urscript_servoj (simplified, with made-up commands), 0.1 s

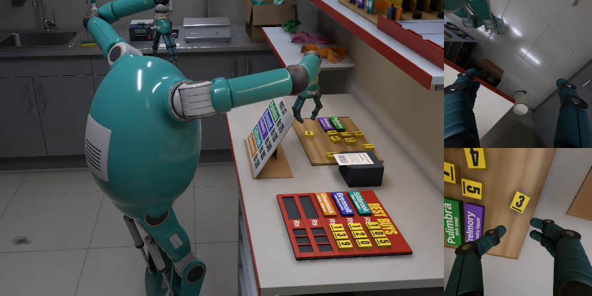R joints 98 42 -82 60 -82 85 54, 598 -163 74, -1 0 -100, -96 27 1, 40, tips 0 -29 146, 12 28 147, -12 28 146. L joints 154 113 -112 127 -60 107 136, 268 365 272, -1 0 -100, -3 100 0, 126, tips 0 75 145, 12 -74 147, -12 -74 147. Torso joints 473. Base. Camera -695 -1334 822, 53 71 -46, 80 -60 -1
right: servoj([1.7173, 0.7317, -1.4237, 1.0521, -1.4262, 1.4912, 0.9459])
right: rq_move(174)
right: set_thumb([0.000, -0.029, 0.146])
right: set_index([0.012, 0.028, 0.147])
right: set_middle([-0.012, 0.028, 0.146])
left: servoj([2.6837, 1.9720, -1.9494, 2.2155, -1.0390, 1.8704, 2.3780])
left: rq_move(0)
left: set_thumb([0.000, 0.075, 0.145])
left: set_index([0.012, -0.074, 0.147])
left: set_middle([-0.012, -0.074, 0.147])
set_torso([0.473])
set_base([0.000, 0.000, 0.0000])

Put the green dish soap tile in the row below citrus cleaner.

right: servoj([1.7347, 0.6115, -1.4243, 0.8725, -1.4318, 1.4937, 0.8820])
right: rq_move(175)
right: set_thumb([0.000, -0.028, 0.145])
left: servoj([2.6839, 1.9719, -1.9494, 2.2158, -1.0376, 1.8696, 2.3788])
